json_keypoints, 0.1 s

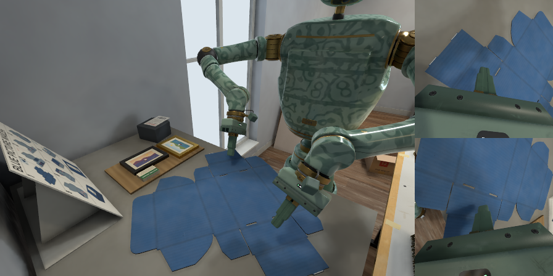R 499 -149 58, 48 21 -85, 87 0 49, 0. L 670 125 59, 48 -24 -84, -11 -97 22, 0. Base. Camera 1012 248 474, -62 -62 -48, -69 72 -5
{"right": {"points": [441.8, -174.2, 160.5, 490.8, -148.8, 53.5, 508.2, -148.8, 63.3]}, "left": {"points": [612.4, 154.0, 160.3, 668.6, 115.1, 61.2, 670.8, 134.5, 56.8]}, "base": [0.0, 0.0, 0.000]}

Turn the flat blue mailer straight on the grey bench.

{"right": {"points": [440.4, -173.1, 149.1, 489.2, -147.7, 42.0, 506.7, -147.6, 51.9]}, "left": {"points": [610.8, 155.0, 147.7, 666.8, 116.0, 48.5, 669.0, 135.5, 44.1]}}
